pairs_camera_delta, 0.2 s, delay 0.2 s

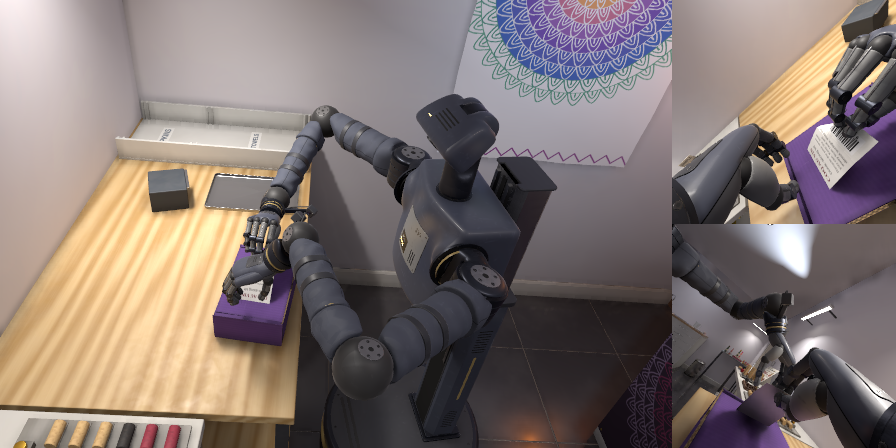R -171 78 1209, -14 92 -36, 3 -36 -93, 0, tips 15 40 123, 21 51 125, 4 52 124, -12 48 121, -27 49 110. L -192 156 1131, -11 77 63, 99 15 -2, 35, tips 15 -22 124, 21 -72 125, 4 -72 125, -13 -72 121, -27 -75 109. Base. Camera 1834, 9 -78 -62

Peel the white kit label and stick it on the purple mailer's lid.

R: position x=-1 y=+21 z=+39 rotation rx=+0.0 ry=+0.0 rz=+0.1 thumb thumb_x=+2 thumb_y=+7 thumb_z=-2 index index_x=-1 index_y=-7 index_z=-3 middle middle_x=+0 middle_y=-2 middle_z=-1 ring ring_x=-1 ring_y=+0 ring_z=+0 little little_x=+0 little_y=+0 little_z=+0 | L: position x=+3 y=-11 z=+48 rotation rx=-0.1 ry=+0.0 rz=+0.0 grip=+1 thumb thumb_x=+0 thumb_y=+0 thumb_z=+0 index index_x=+0 index_y=+0 index_z=+0 middle middle_x=+0 middle_y=+0 middle_z=+1 ring ring_x=+0 ring_y=+0 ring_z=+0 little little_x=+0 little_y=+0 little_z=+0 | base forward=+0 left=+0 turn_left=+0.0
